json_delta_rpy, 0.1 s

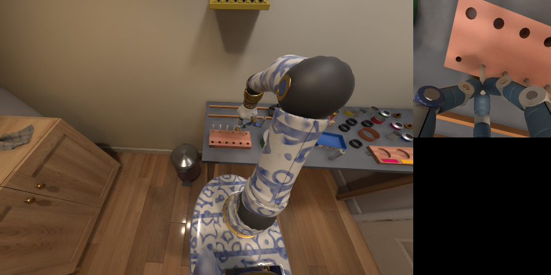R 461 -67 102, 1 -1 -100, 30 95 -1, 4, tips 0 -9 146, 9 5 147, -9 5 146. Base. Camera 11 147 672, 56 -3 -83, -5 -100 0

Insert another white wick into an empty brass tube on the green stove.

{"arm": {"grip": 0.02, "thumb": {"thumb_x": 0.0, "thumb_y": 1.7, "thumb_z": -1.3}, "index": {"index_x": -2.2, "index_y": -1.1, "index_z": -1.7}, "middle": {"middle_x": 2.2, "middle_y": -1.1, "middle_z": -1.7}}}
